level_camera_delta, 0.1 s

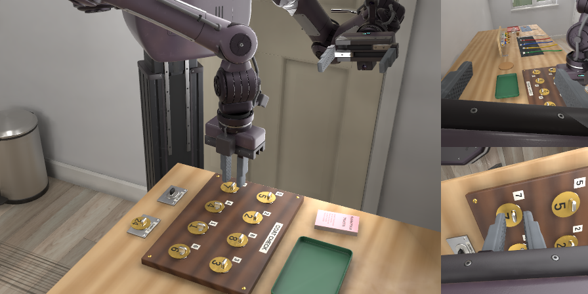R 31 626 931, 0 100 0, 85 0 -53, 23. L 256 407 995, -47 7 -88, -86 19 47, 110. Base. Camera 1518, 0 51 86, 100 -1 0

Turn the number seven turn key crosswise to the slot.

R500509500500487499477 L500500500500500500500 B500500500
